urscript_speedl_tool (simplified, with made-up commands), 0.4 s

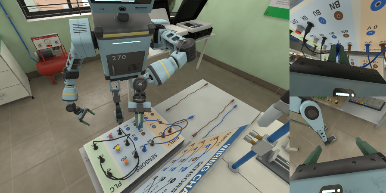R -478 1031 767, 68 73 -6, -14 5 -99, 110. L -11 572 391, 1 77 -63, 100 4 7, 12. Base. Camera 1512, 2 69 73, 100 -3 0

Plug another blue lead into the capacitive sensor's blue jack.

right: speedl(in_tool([0.000, 0.000, 0.000, 0.00, 0.00, 0.00]), a=5)
right: rq_move(0)
left: speedl(in_tool([-0.031, -0.038, 0.065, -0.04, -0.02, 0.08]), a=5)
left: rq_move(255)
set_base([0.000, 0.000, 0.000])
